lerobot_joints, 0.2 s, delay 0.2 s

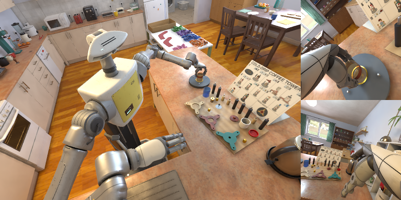R joints 11 71 10 138 -88 45 -158, 410 -166 417, 18 61 -77, 74 43 52, 104, tips 9 -10 133, 25 112 135, 7 113 135, -11 113 131. L joints -36 68 15 104 38 -49 55, 356 752 91, -1 1 -100, -74 -67 0, 58, tips 12 -12 134, 26 -86 135, 6 -87 136, -11 -47 60. Torso joints 882. Base. Camera 529 -396 927, -40 58 -71, 88 45 -13
{"right_j1.pos": 10.7, "right_j2.pos": 70.5, "right_j3.pos": 9.9, "right_j4.pos": 137.7, "right_j5.pos": -87.5, "right_j6.pos": 45.3, "right_j7.pos": -157.5, "right_grip.pos": 100, "right_thumb_x.pos": 8.8, "right_thumb_y.pos": -10.0, "right_thumb_z.pos": 133.1, "right_index_x.pos": 24.9, "right_index_y.pos": 112.3, "right_index_z.pos": 134.9, "right_middle_x.pos": 6.5, "right_middle_y.pos": 112.7, "right_middle_z.pos": 135.3, "right_ring_x.pos": -11.4, "right_ring_y.pos": 113.1, "right_ring_z.pos": 131.3, "left_j1.pos": -35.8, "left_j2.pos": 68.1, "left_j3.pos": 14.5, "left_j4.pos": 104.3, "left_j5.pos": 38.4, "left_j6.pos": -49.1, "left_j7.pos": 55.0, "left_grip.pos": 56, "left_thumb_x.pos": 12.3, "left_thumb_y.pos": -12.4, "left_thumb_z.pos": 134.2, "left_index_x.pos": 25.9, "left_index_y.pos": -86.5, "left_index_z.pos": 135.5, "left_middle_x.pos": 6.2, "left_middle_y.pos": -86.6, "left_middle_z.pos": 135.8, "left_ring_x.pos": -11.0, "left_ring_y.pos": -46.6, "left_ring_z.pos": 59.9, "t1.pos": 881.6, "forward.pos": 0.0, "left.pos": 0.0, "turn_left.pos": 0.0}

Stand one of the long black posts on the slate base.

{"right_j1.pos": 10.7, "right_j2.pos": 70.5, "right_j3.pos": 10.0, "right_j4.pos": 137.7, "right_j5.pos": -87.5, "right_j6.pos": 45.3, "right_j7.pos": -157.5, "right_grip.pos": 100, "right_thumb_x.pos": 8.8, "right_thumb_y.pos": -9.9, "right_thumb_z.pos": 133.1, "right_index_x.pos": 24.9, "right_index_y.pos": 112.2, "right_index_z.pos": 134.9, "right_middle_x.pos": 6.5, "right_middle_y.pos": 112.7, "right_middle_z.pos": 135.4, "right_ring_x.pos": -11.4, "right_ring_y.pos": 113.0, "right_ring_z.pos": 131.4, "left_j1.pos": -37.7, "left_j2.pos": 69.4, "left_j3.pos": 17.3, "left_j4.pos": 105.9, "left_j5.pos": 40.3, "left_j6.pos": -50.1, "left_j7.pos": 54.9, "left_grip.pos": 67, "left_thumb_x.pos": 11.3, "left_thumb_y.pos": -8.4, "left_thumb_z.pos": 134.2, "left_index_x.pos": 25.9, "left_index_y.pos": -93.1, "left_index_z.pos": 135.3, "left_middle_x.pos": 6.3, "left_middle_y.pos": -93.6, "left_middle_z.pos": 135.8, "left_ring_x.pos": -11.0, "left_ring_y.pos": -43.5, "left_ring_z.pos": 70.1, "t1.pos": 881.6, "forward.pos": 0.0, "left.pos": 0.0, "turn_left.pos": 0.0}
